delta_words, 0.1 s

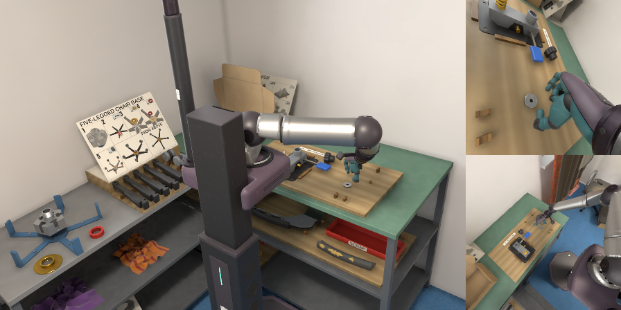R 403 1018 1523, 0 100 0, -15 0 99, 29, tips 16 17 107, 16 77 108, 6 44 74, -10 40 66, -22 39 60. Base. Camera 1853, -5 49 87, 100 9 0

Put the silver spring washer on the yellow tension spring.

R left 1 down 3 close 1t500500500i500500500m500500500r500500500l500500500 B500500500
